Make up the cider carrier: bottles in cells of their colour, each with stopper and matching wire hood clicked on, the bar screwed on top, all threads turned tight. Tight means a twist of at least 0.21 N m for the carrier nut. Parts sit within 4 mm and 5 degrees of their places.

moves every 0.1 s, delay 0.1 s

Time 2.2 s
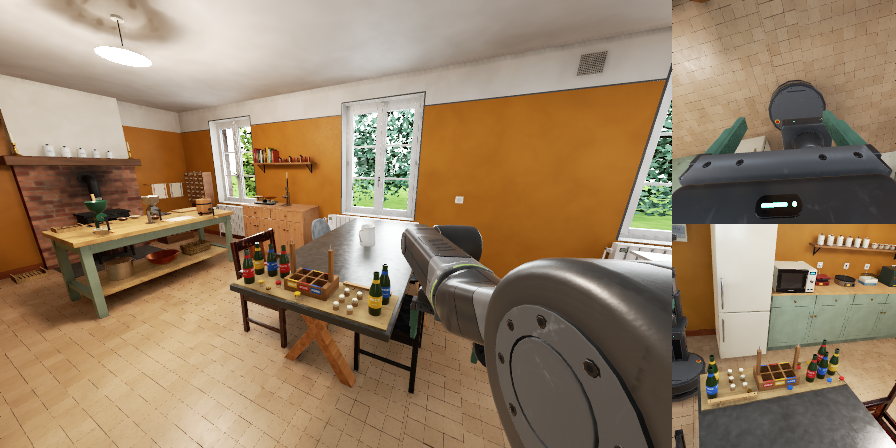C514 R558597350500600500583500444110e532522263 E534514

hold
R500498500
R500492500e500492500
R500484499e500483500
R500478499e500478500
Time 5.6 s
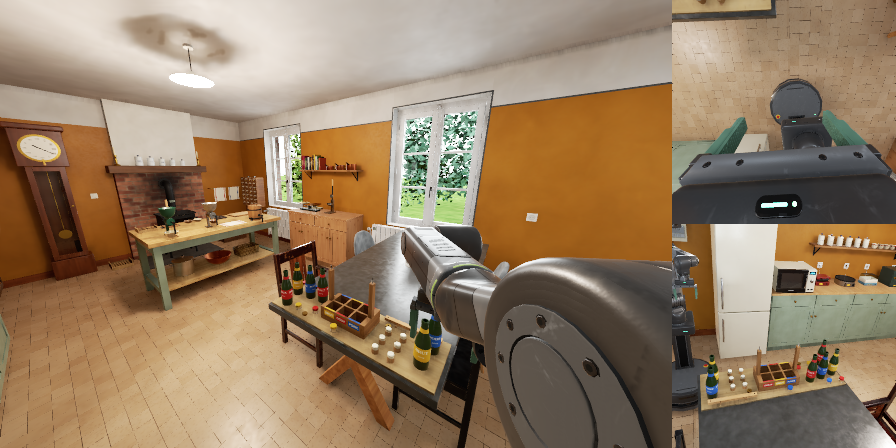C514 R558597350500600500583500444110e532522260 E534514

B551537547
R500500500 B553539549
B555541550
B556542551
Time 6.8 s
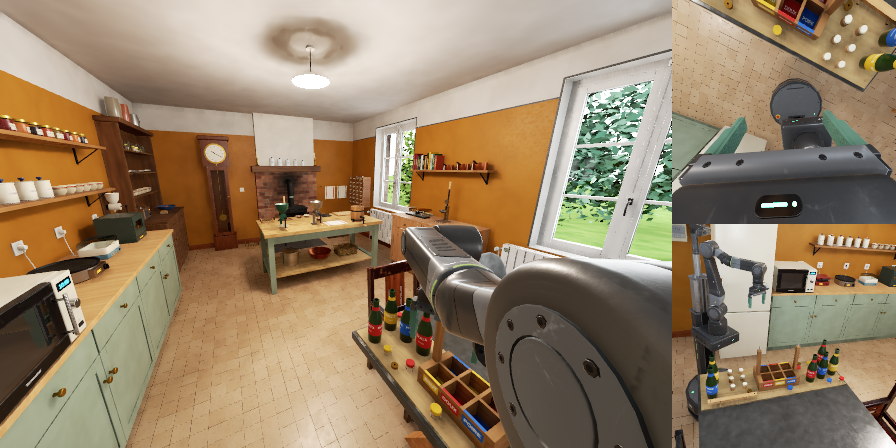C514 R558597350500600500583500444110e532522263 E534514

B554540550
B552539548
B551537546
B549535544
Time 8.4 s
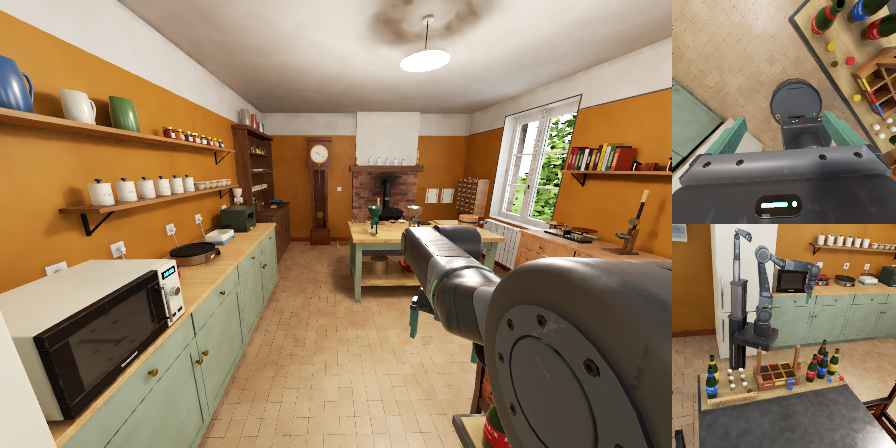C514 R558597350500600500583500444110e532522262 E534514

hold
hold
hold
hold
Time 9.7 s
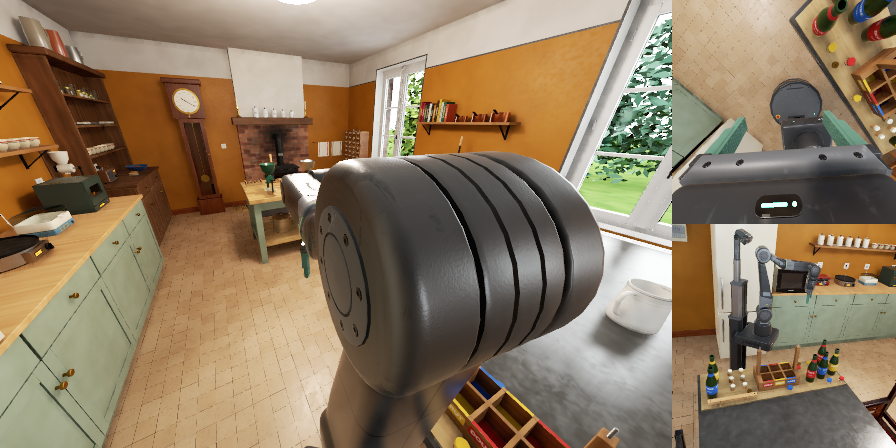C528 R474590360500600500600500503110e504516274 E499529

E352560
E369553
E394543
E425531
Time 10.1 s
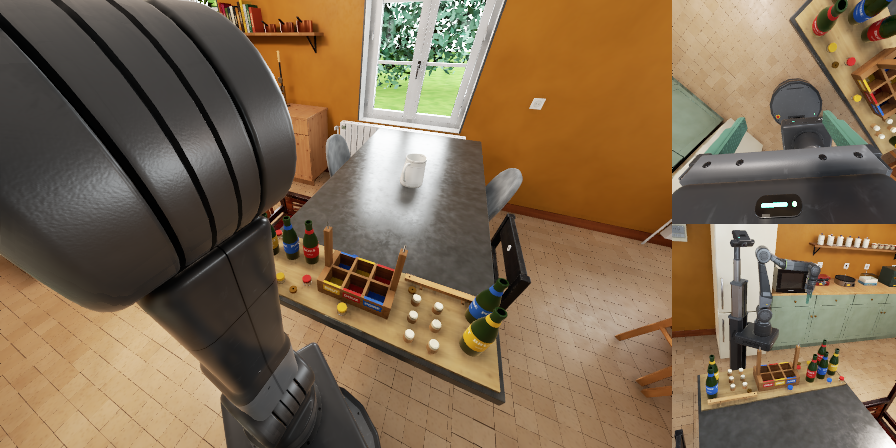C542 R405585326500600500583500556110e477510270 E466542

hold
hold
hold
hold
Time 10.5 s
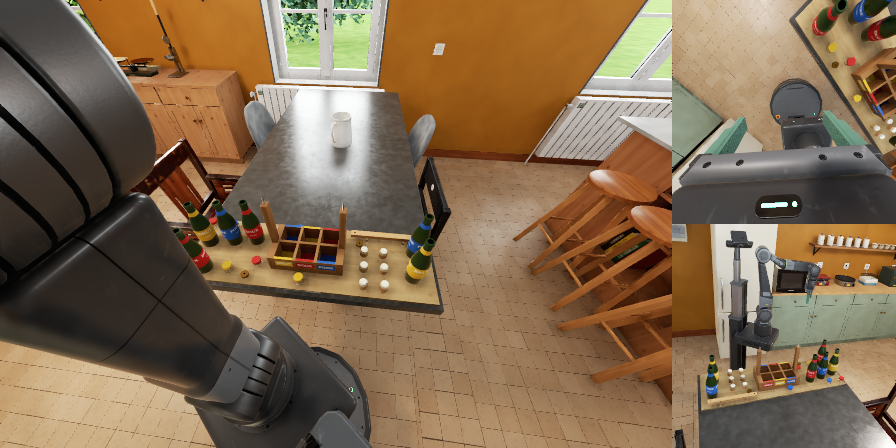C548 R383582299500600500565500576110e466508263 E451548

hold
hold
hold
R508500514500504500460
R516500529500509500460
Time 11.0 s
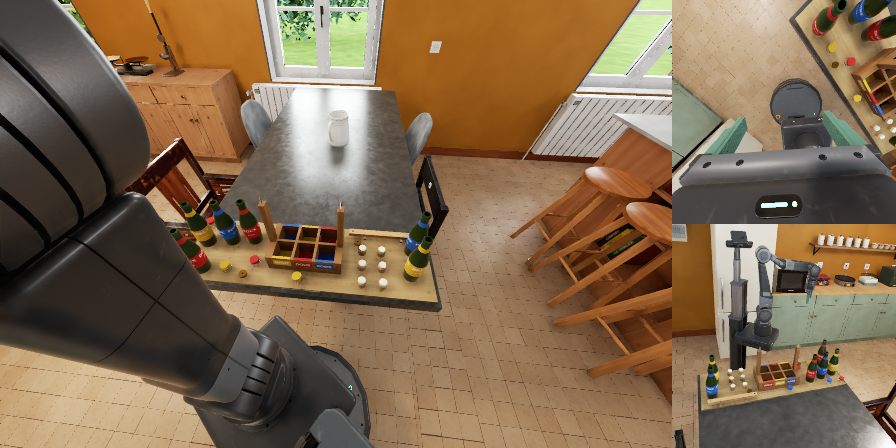C548 R384582301500600500567500574110e466508263 E451548

R523499538500512500460
R528499541500513500500
R532499541501513500463
R535500539501513500500
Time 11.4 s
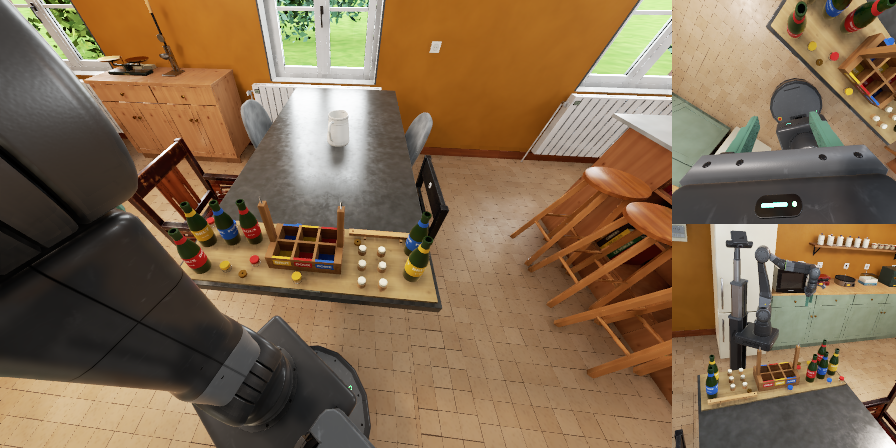C548 R393582316500600499578501562061e466508261 E451548

R538500536501514499500
R540499534500514499500
R542499531500514499500
R544500528501514499500
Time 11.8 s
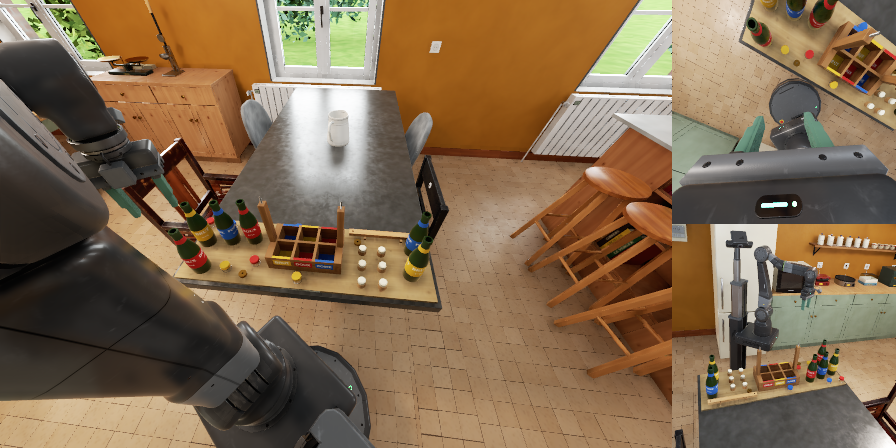C548 R410582331500600499590501544056e464508259 E451548

R547500524501514499500
R548499521501514500500
R549499517501514500500
R550500514500514499500
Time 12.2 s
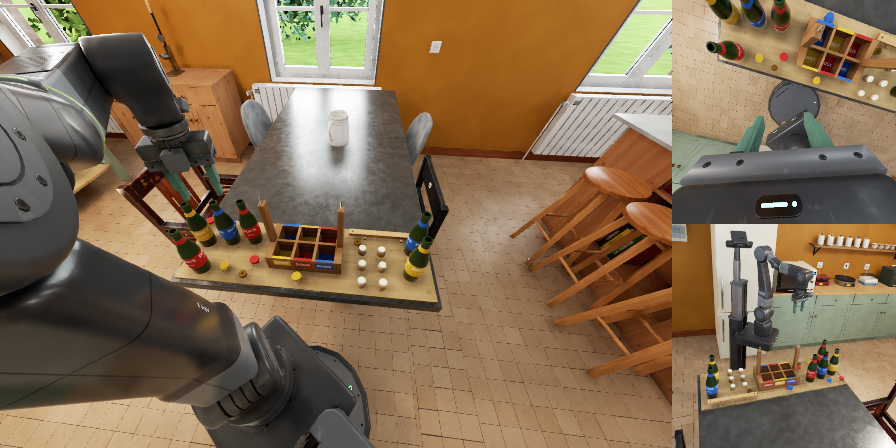C548 R430582342499600500597501524056e463508256 E451548

R551500510500514499500
R552500508500514499500
R552499503501514499500
R550500500501513499500
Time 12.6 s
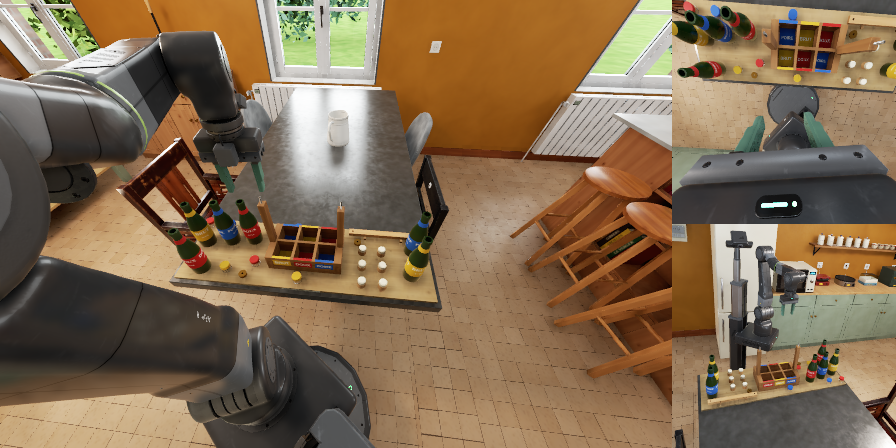C548 R456582346499600500600501501056e459508255 E451548

R542500497500511499500
R531500497500508499500
R516500498500504499500
R505500499
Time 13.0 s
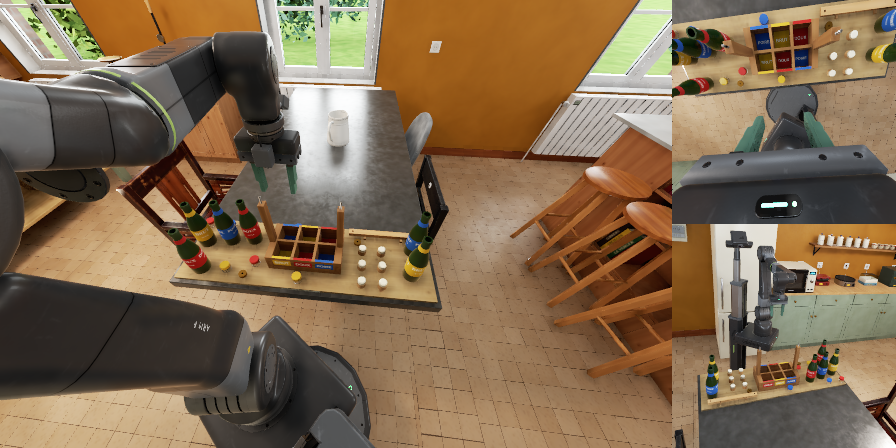C548 R469582345499600500599501488056e458508254 E451548

hold
R499500500500500499500
hold
hold
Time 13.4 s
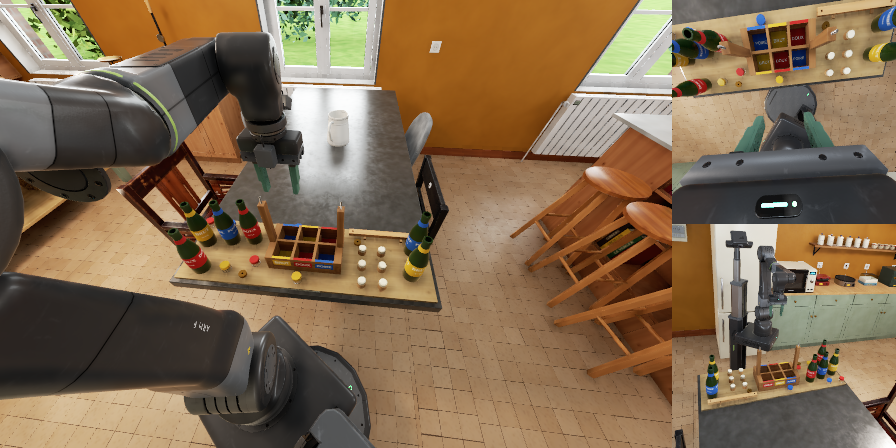C548 R470582345500600500599500488056e458508255 E451548

hold
R515506501
R532513503
R543519506
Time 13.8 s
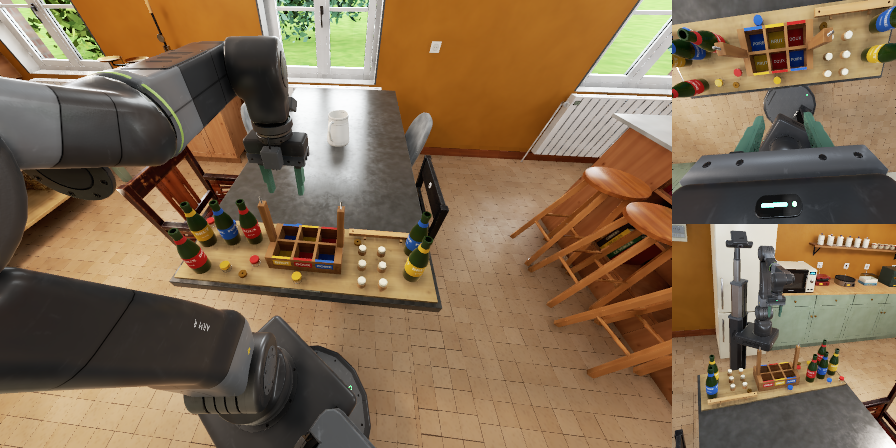C548 R475584345500600500599500488056e457508256 E451548

R548521506
R550521506
R550521505
R551521505500499499500
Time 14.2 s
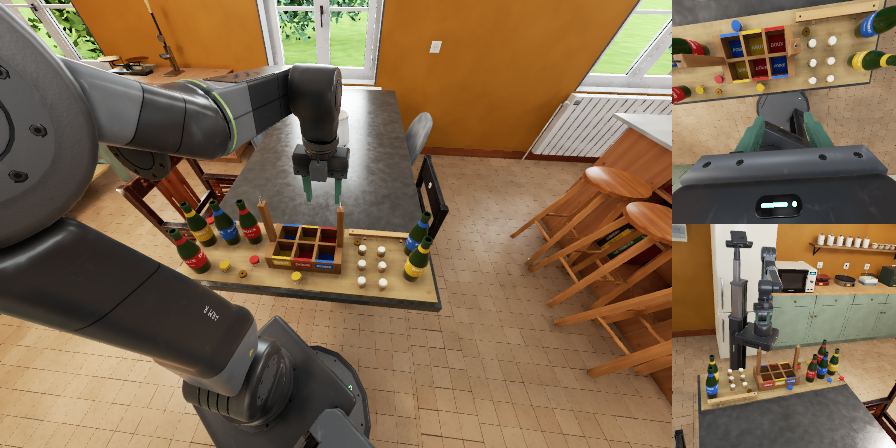C548 R498594348499600500599501488056e459507270 E451548

R551521504
R551521503
R551521503
R550522502
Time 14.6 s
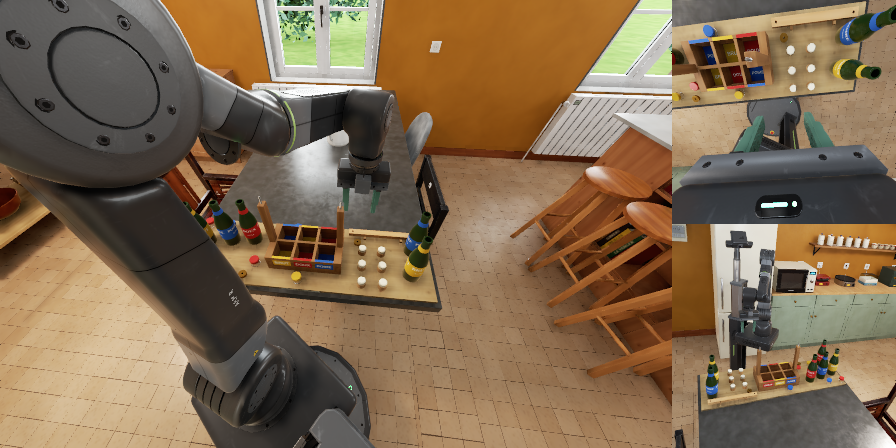C548 R521604350499600500599501489056e467509284 E451548

R550522502500499499500
R550522502
R550522502
R550523502
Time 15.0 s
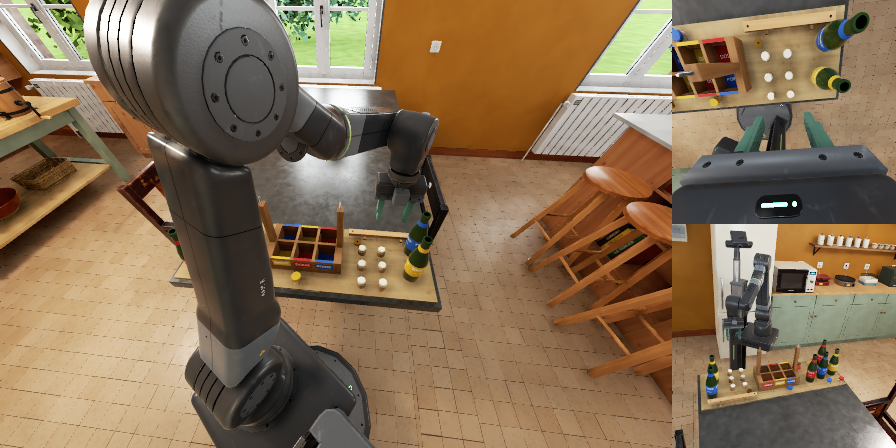C548 R540612351499600499599501490056e477513293 E451548

R549524502
R548525501
R545526501501499499500
R534525501
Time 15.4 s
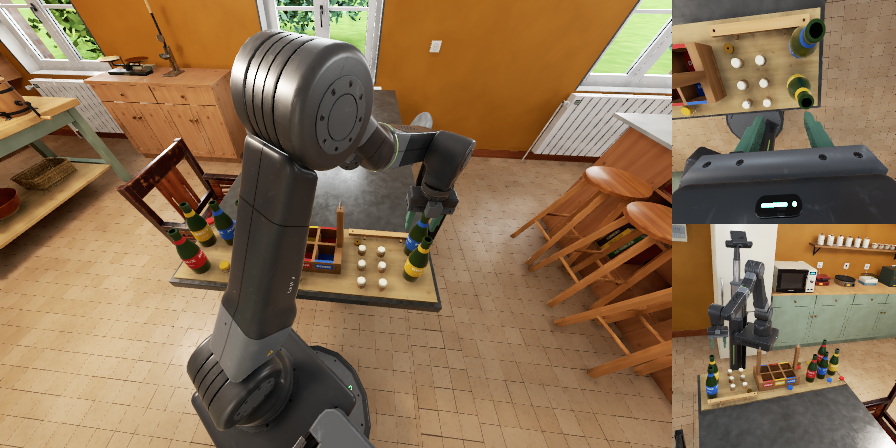C548 R564625352500600500600500491056e496523305 E451548

R522522501
R510512501
R502503500
hold
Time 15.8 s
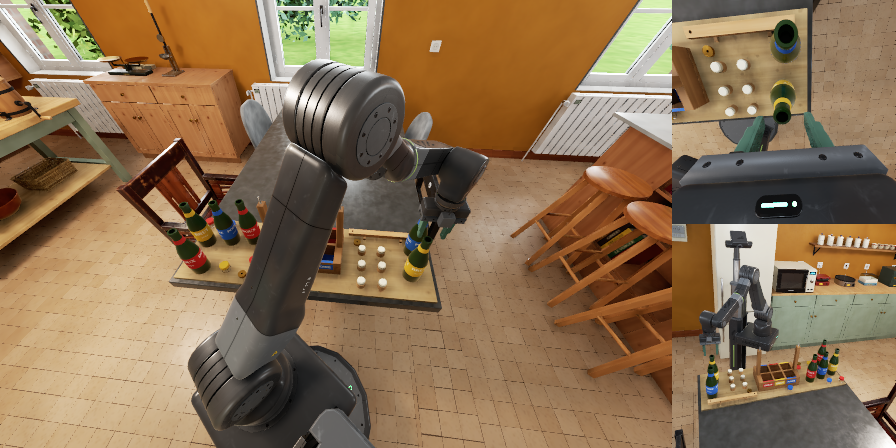C548 R570631352500600500600500491056e501527308 E451548

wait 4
R498499500
hold
hold
hold
R497508499
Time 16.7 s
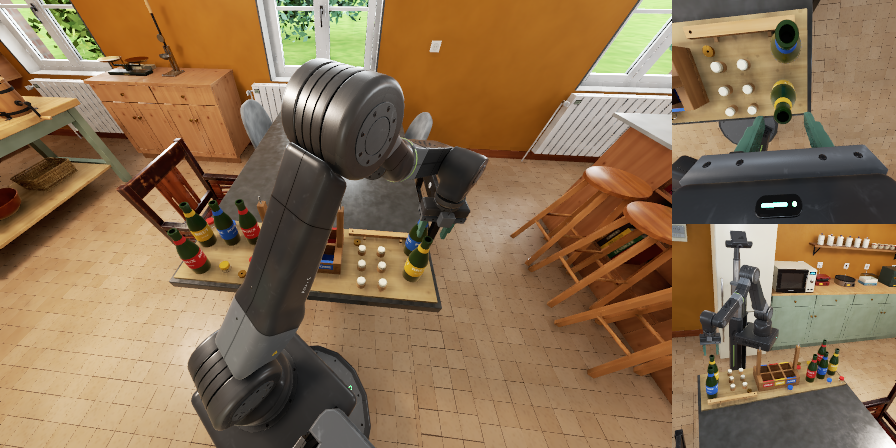C548 R570631352500600500600500491056e501527308 E451548

R497518498
R498520499
R498516499
R498509499500500500500
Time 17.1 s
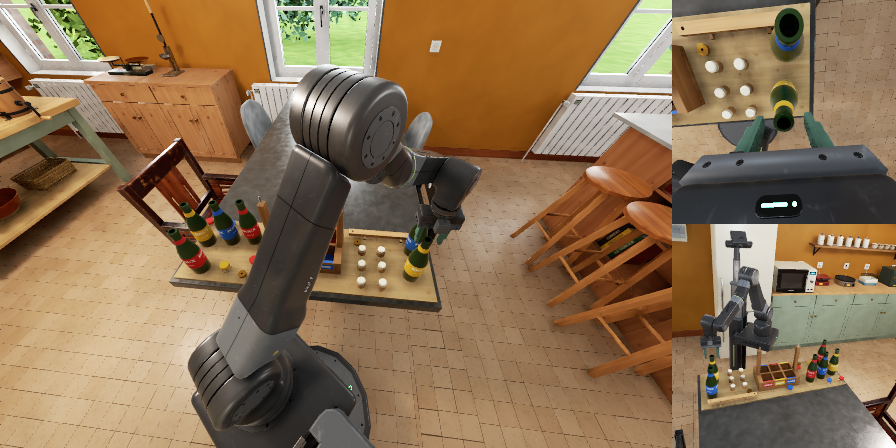C548 R569639352500600500600500491056e503529310 E451548

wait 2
R499499500500500500460
R499499500500500500460
R499499500500500500460
hold
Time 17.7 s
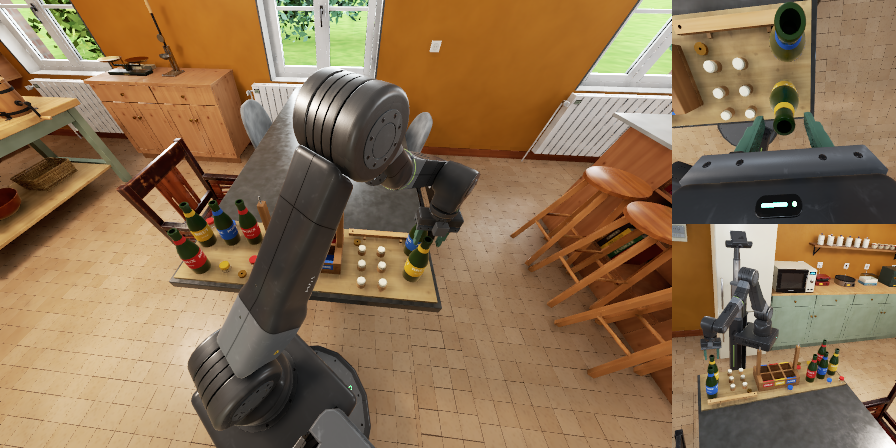C548 R569640352500600500600500491056e504530311 E451548

hold
R499500500500500500477
hold
hold
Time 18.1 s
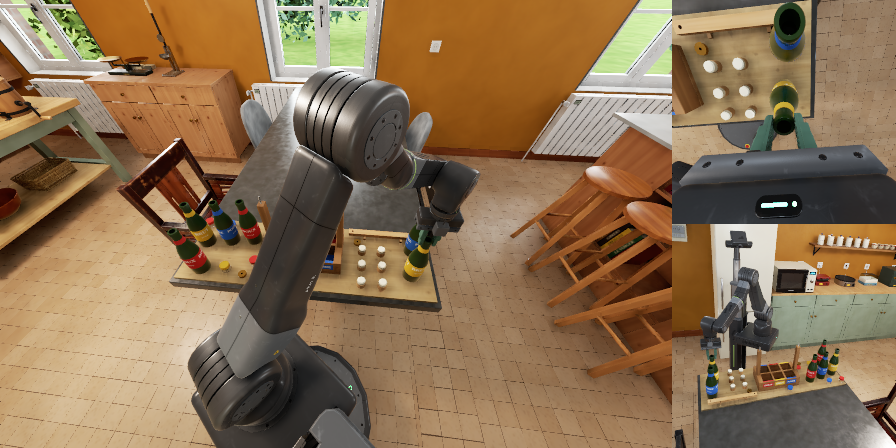C548 R570640352500600500600500491028e504530311 E451548

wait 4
R499485500
R497471501
R490465506500500499500
R480467513
R470472521
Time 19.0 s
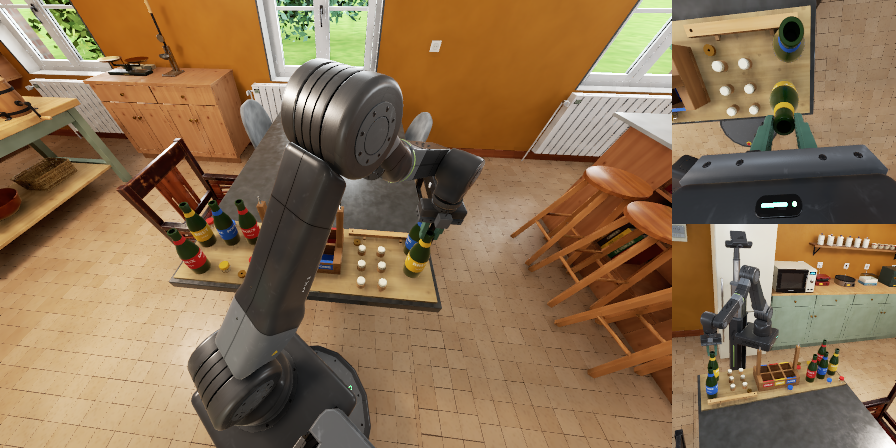C548 R568631353499600499600500491028e500527308 E451548

R463477527
R459481529
R458483529
R458484529
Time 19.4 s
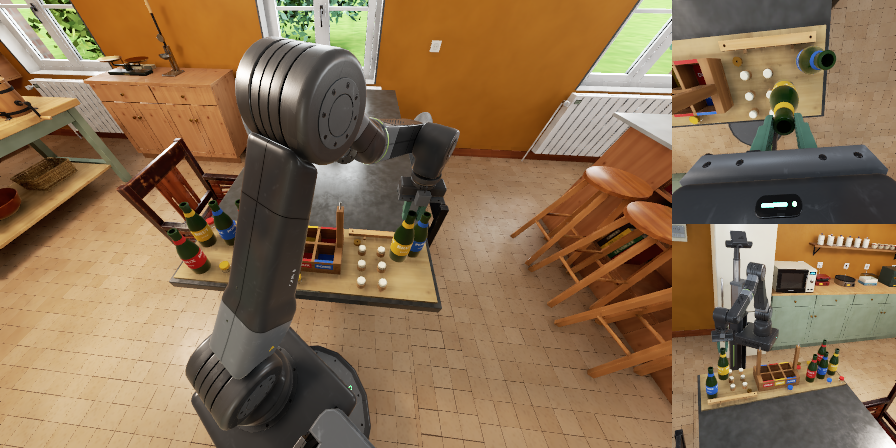C548 R551620365500600499600500491028e488522309 E451548

R458486530
R458486529
R457486528
R457486527
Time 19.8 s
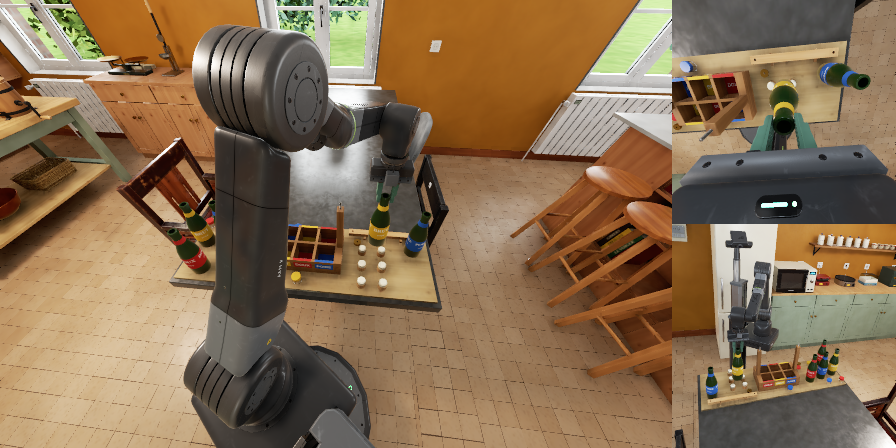C548 R535616377500600499600500491028e481520310 E451548

R456486526
R455487524
R454489521
R452492514
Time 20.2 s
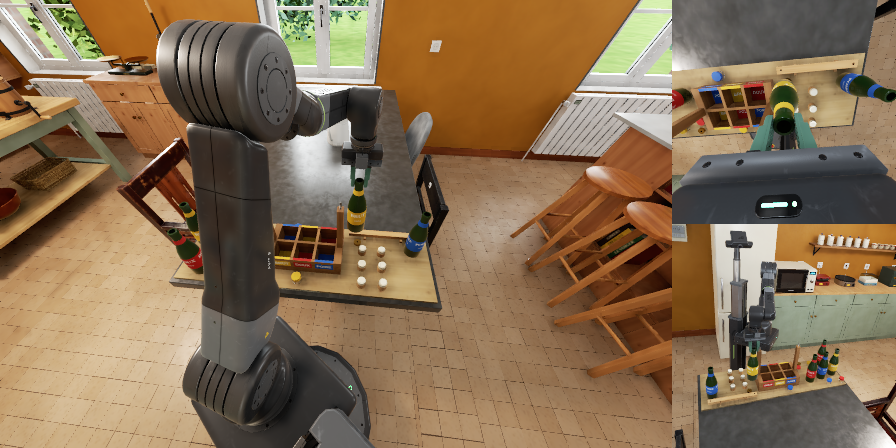C548 R515611388500600499600500491028e473520312 E451548

R449494506
R448498497
R450502490
R452505485
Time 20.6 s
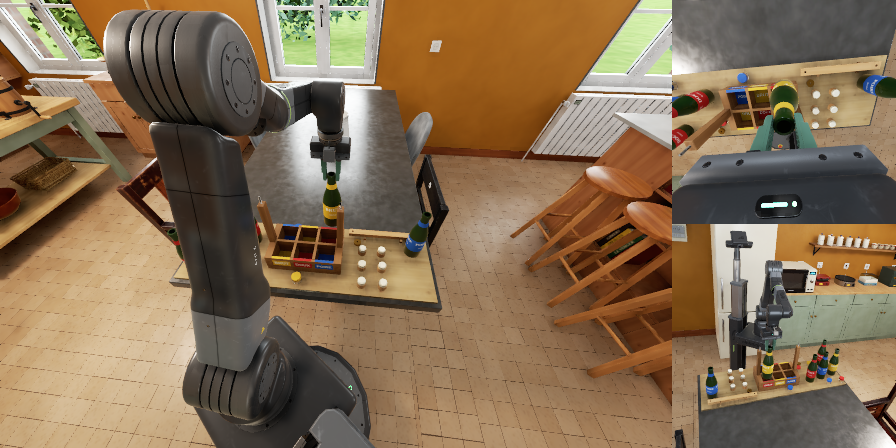C548 R491610391500600500600500491028e462517308 E451548

R455508484
R467512487
R480514491
R491508495
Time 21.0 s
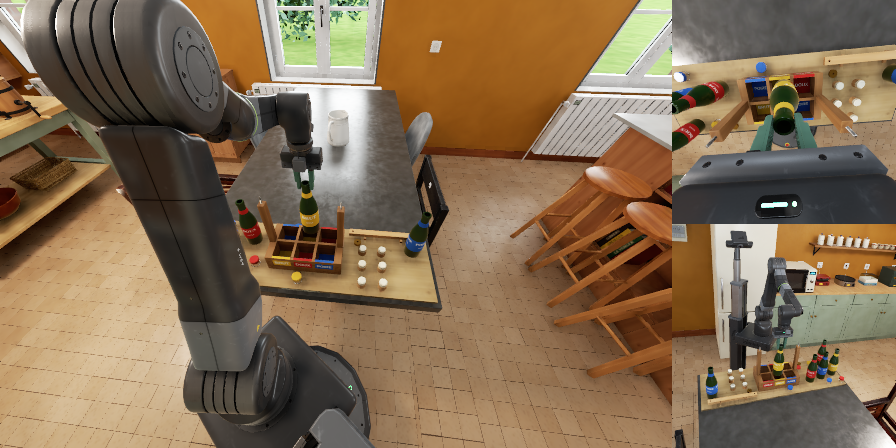C548 R475614386500600500600500491028e458515305 E451548

R498501498
hold
hold
hold
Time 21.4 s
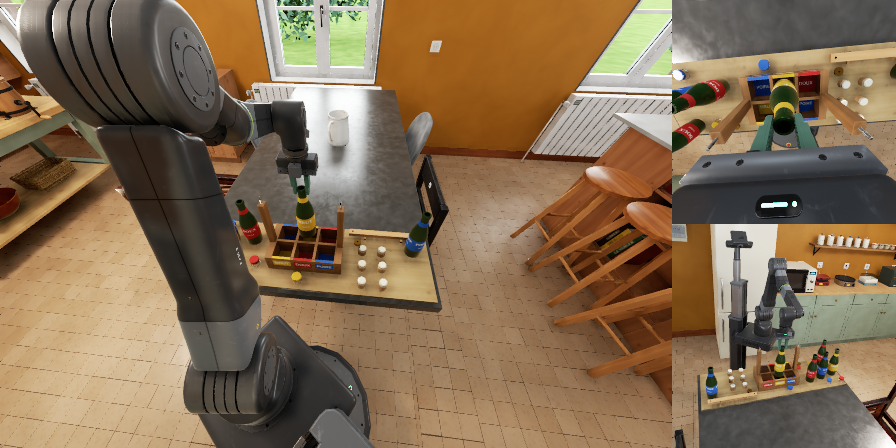C548 R473617385500600500600500491028e457515305 E451548

hold
R500497498
R500497497
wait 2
R500497499
hold
R500501499
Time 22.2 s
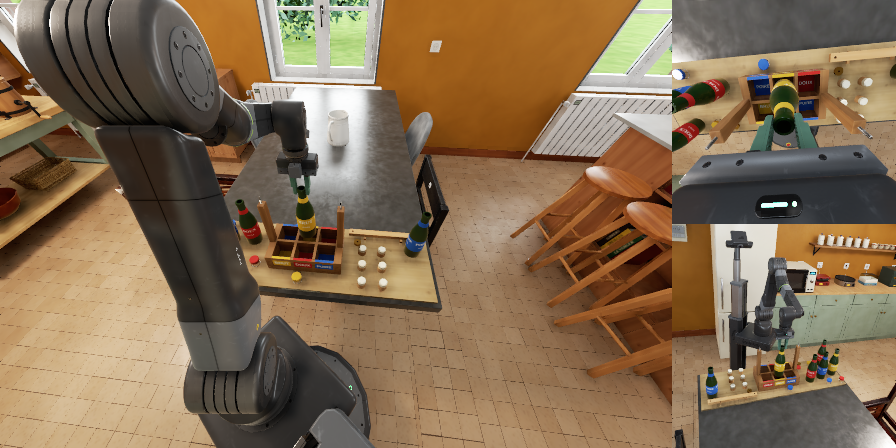C548 R473617385500600500600500491028e457515305 E451548

R500507500
R500514500
R500517499
R500521498
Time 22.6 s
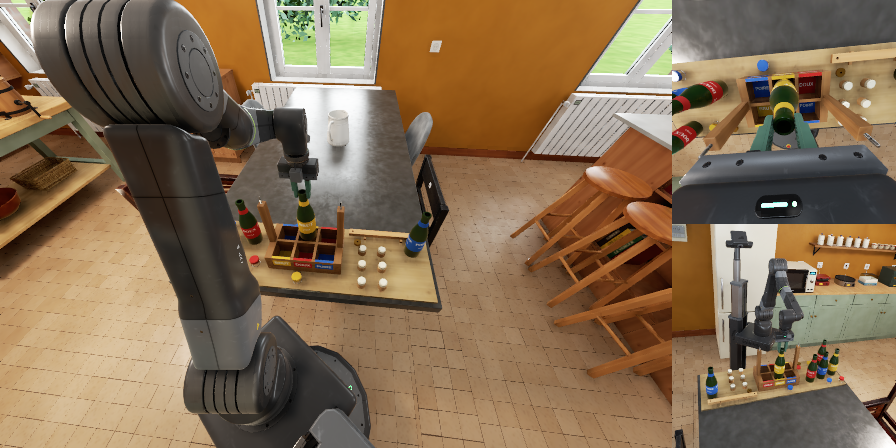C548 R473624385500600500600500491028e457516308 E451548

R500525498
R500525499
R500519499
R500510498
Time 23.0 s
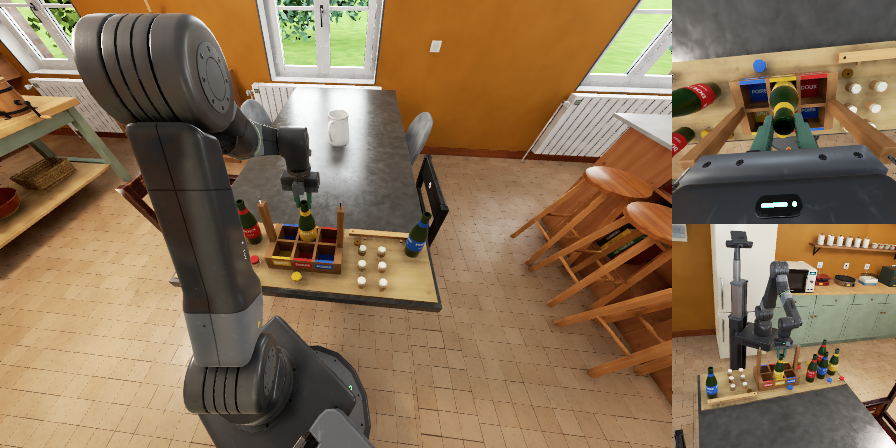C548 R473635385500600500600500491028e457519314 E451548

hold
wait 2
R499500499500500500528
hold
hold
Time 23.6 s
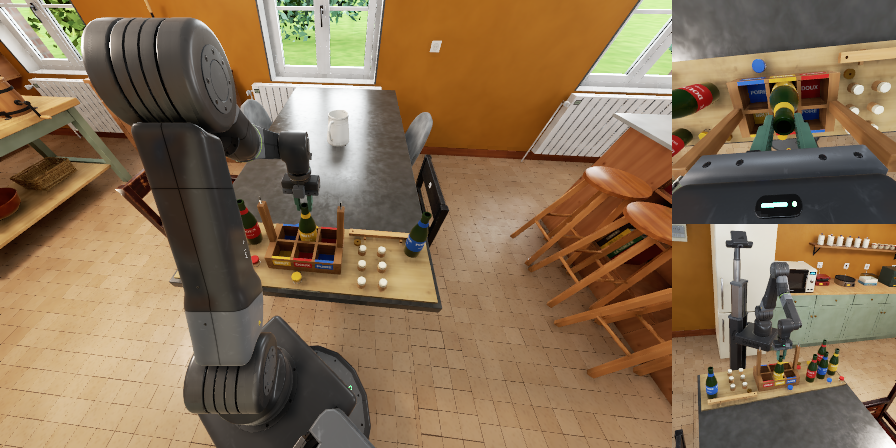C548 R473636385500600500600500491028e457520315 E451548

hold
R500500499
hold
hold
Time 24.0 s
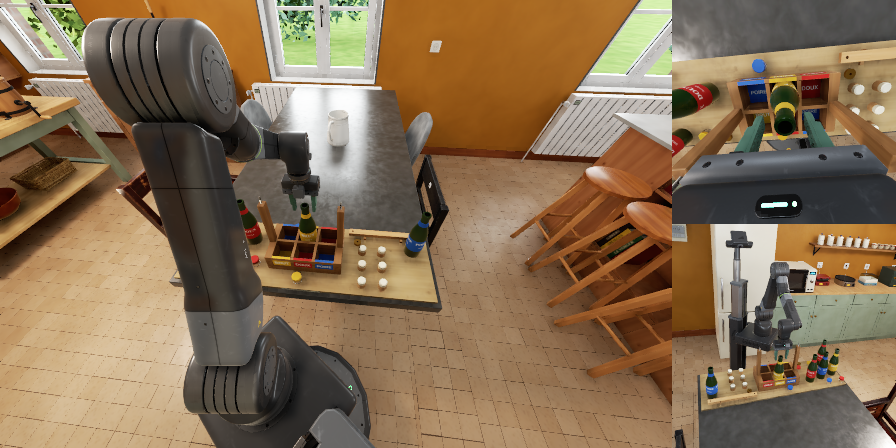C548 R473636385500600500600500491056e457520315 E451548

hold
R499485499
R497471499
R490467500
R481470503
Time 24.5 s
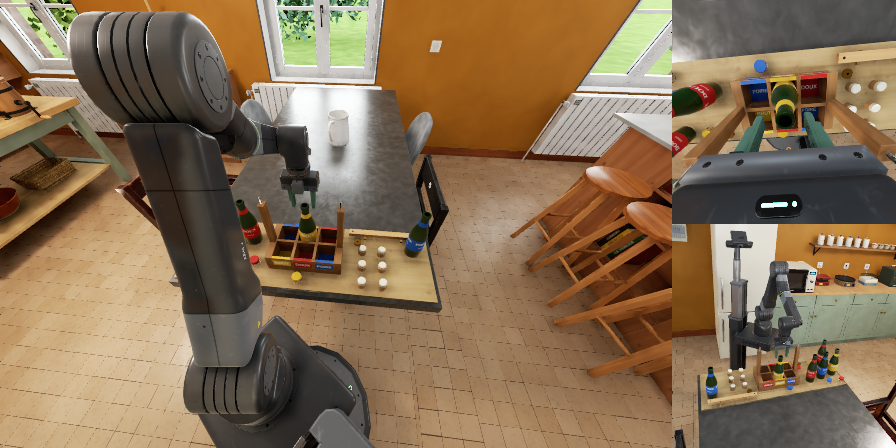C548 R472630385500600500600500491056e457518311 E451548

R469475506
R459480508
R453486508
R452491507
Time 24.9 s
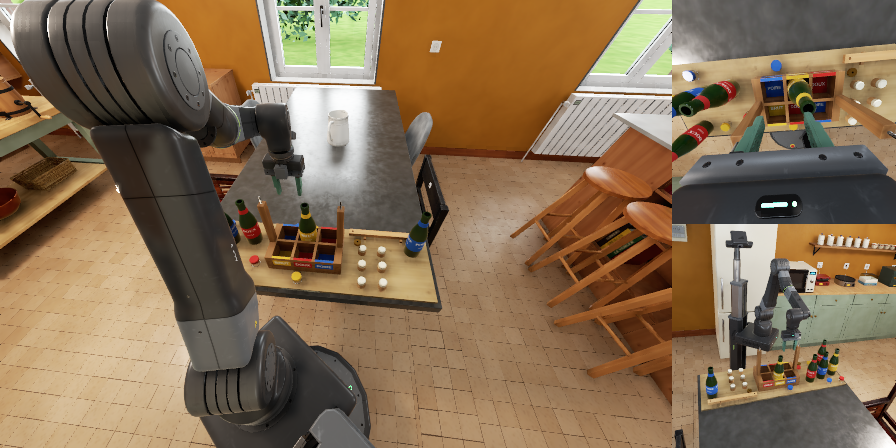C548 R460619388500600500600500491056e452516307 E451548

R452497506
R452502505
R452507505
R453513503
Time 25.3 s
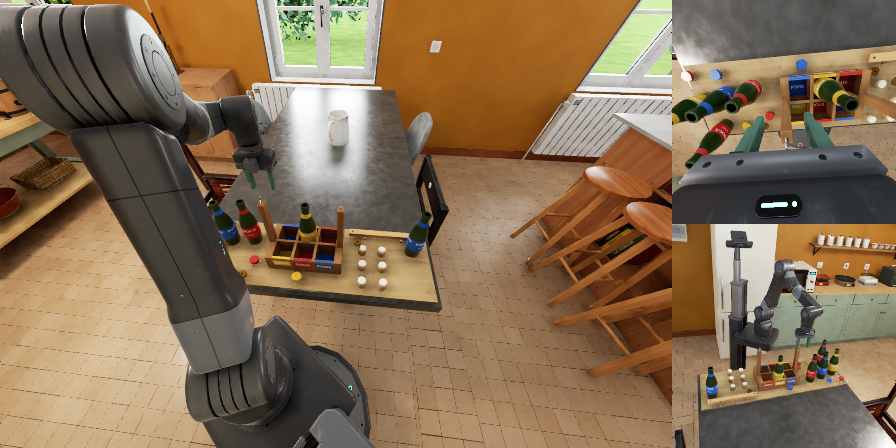C548 R439618391501600500600499491056e445517308 E451548

R455517502
R460521501
R471522501
R483520500
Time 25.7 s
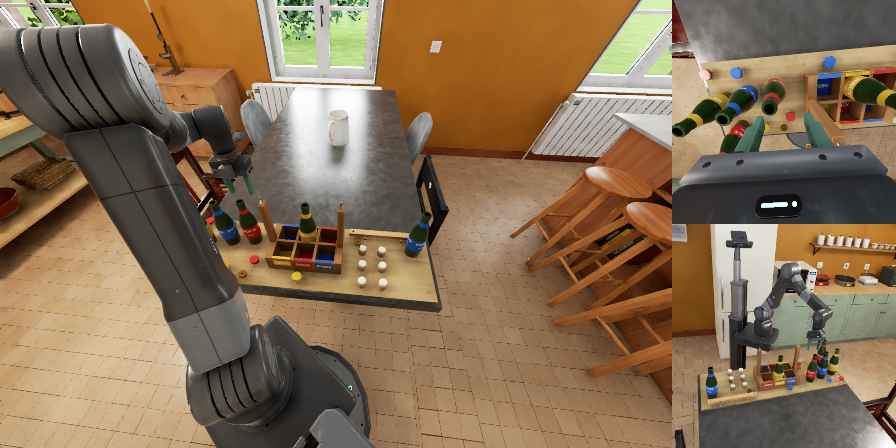C548 R418627393501600500600499491056e434523315 E451548

R494511499
hold
hold
R500499499
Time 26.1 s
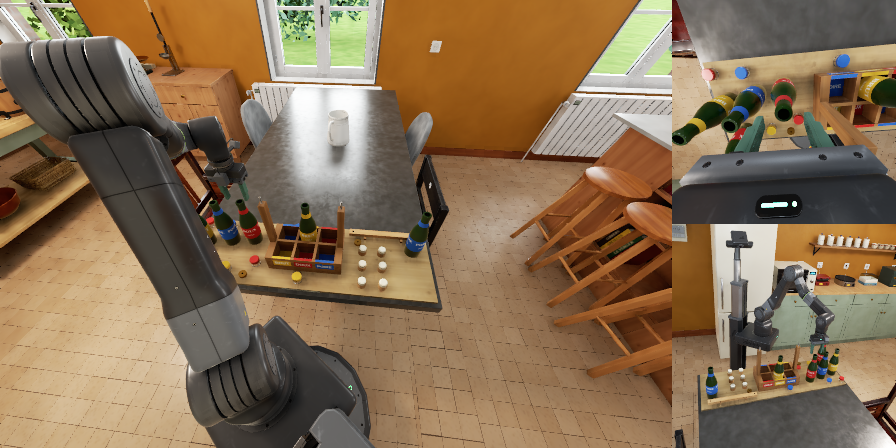C548 R415631393500600500600500491056e433524316 E451548

R500501499
R500509500
R501518500
R501520500
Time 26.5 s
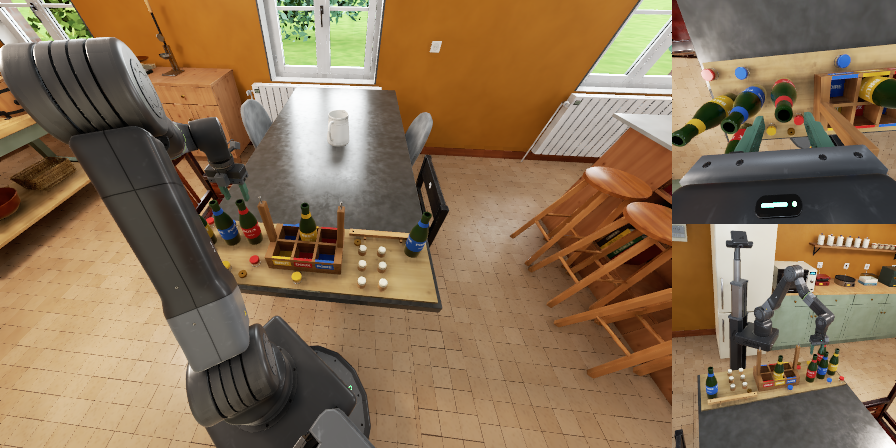C548 R415634393500600500600500491056e432525318 E451548

R500516499
R500509499
hold
hold
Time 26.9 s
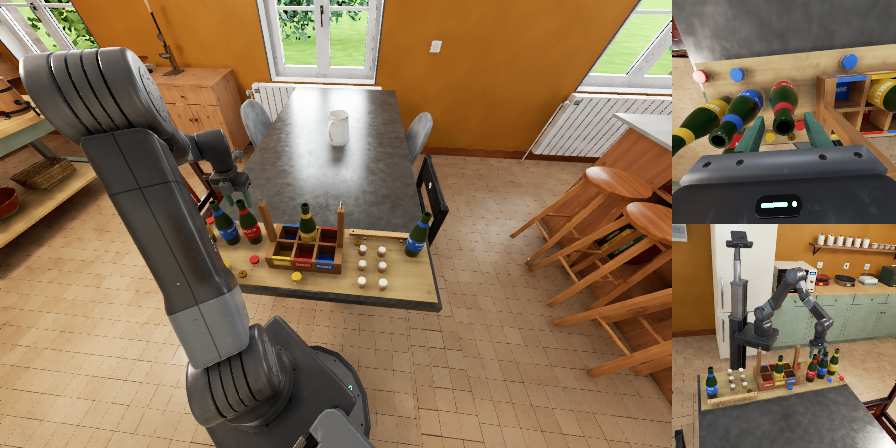C548 R415640394500600500600500491056e431527320 E451548

R500499498500500500460
R500499498500500500460
R500499499500500500460
hold
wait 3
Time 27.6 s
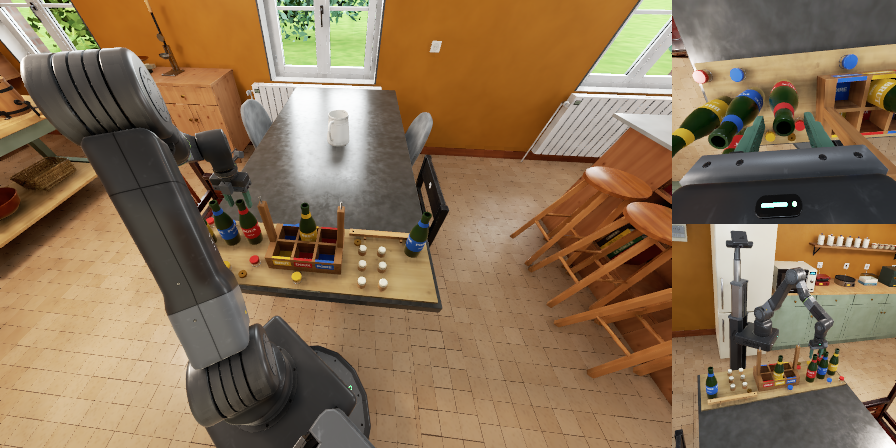C548 R415640394500600500600500491056e431527320 E451548

hold
R501499498500500500475
hold
hold
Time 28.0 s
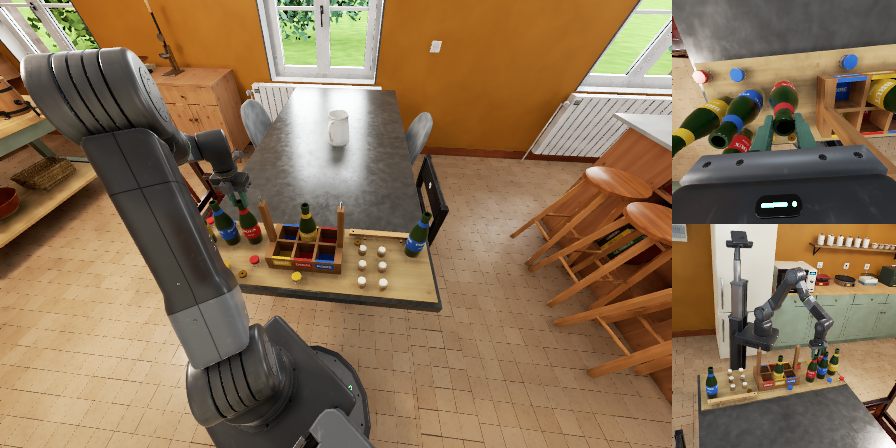C548 R415640394500600500600500491029e431527320 E451548

R500499499
hold
hold
hold
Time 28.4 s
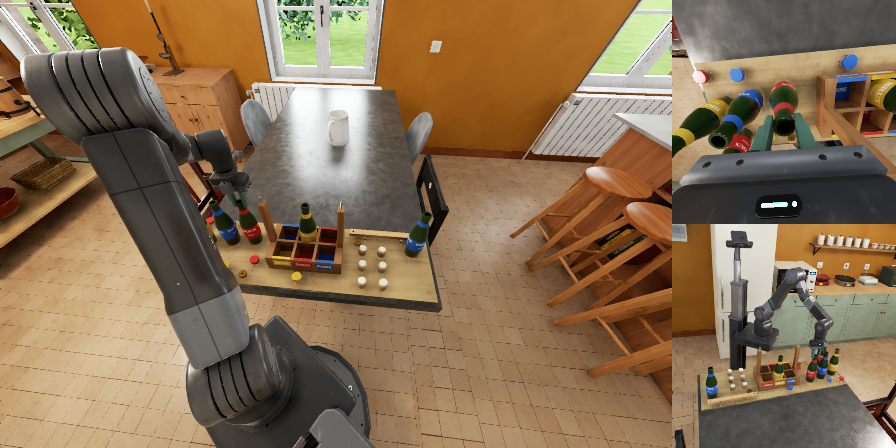C548 R415640394500600500600500491029e431527320 E451548

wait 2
R501483498
R501467496
R504458488
R507458476
R511462464
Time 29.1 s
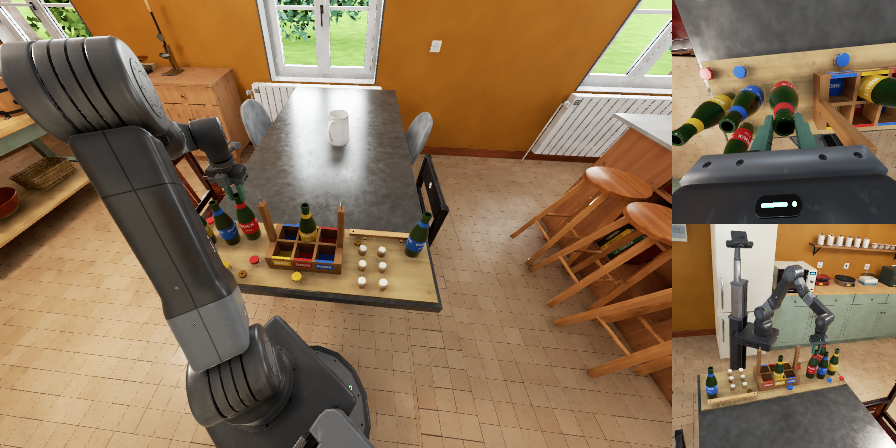C548 R416629391500600499600500491029e434522314 E451548

R514469456
R518474452
R521476454
R529478458
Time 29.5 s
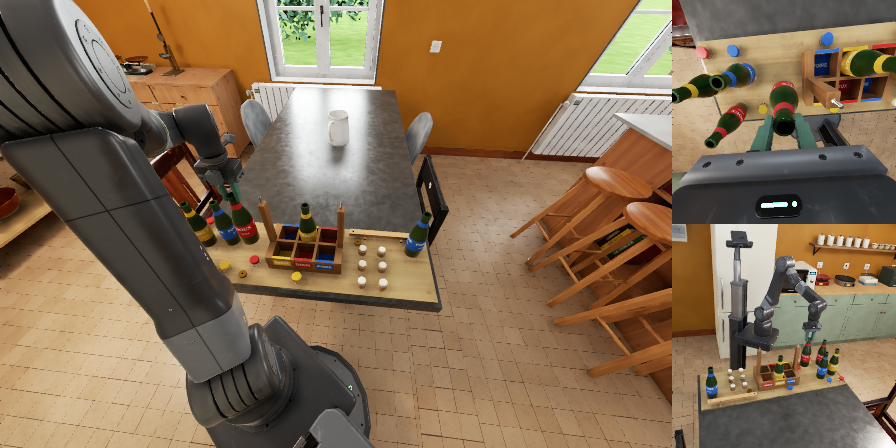C548 R422616374500600500600500491029e442513295 E451548

R537481465
R546486476
R552491487
R554496499
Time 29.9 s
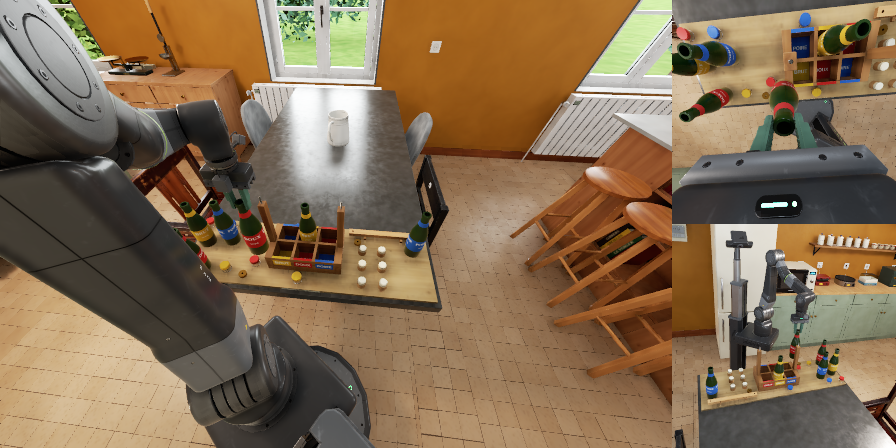C548 R437609359500600500600500491029e452508278 E451548

R554501507
R552507514
R548512517
R536517514
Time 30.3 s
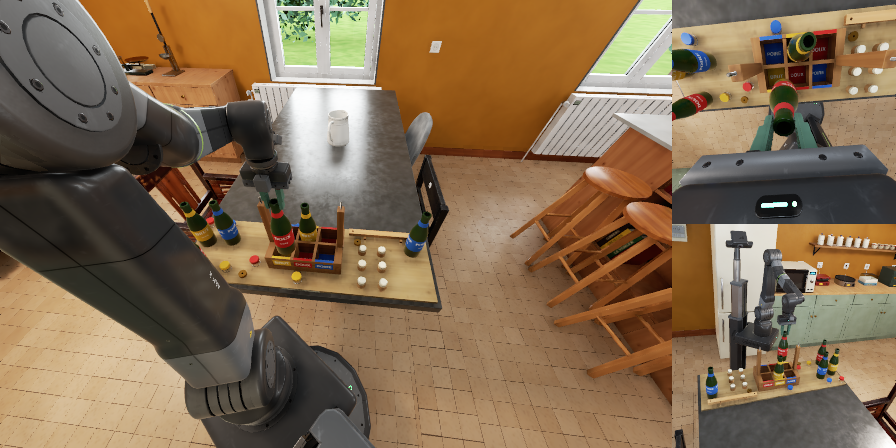C548 R460610361500600500600500491029e455508280 E451548

R522518508
R509511503
hold
R500498500
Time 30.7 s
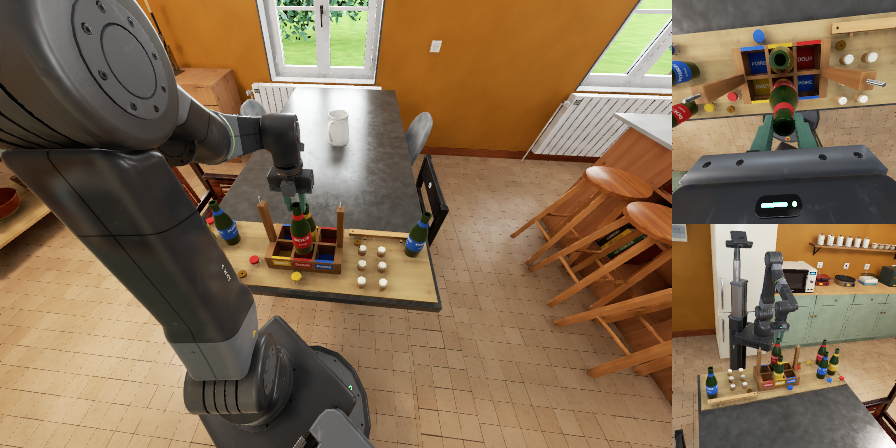C548 R471617365500600500600500491029e456510288 E451548

hold
hold
hold
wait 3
R499505499
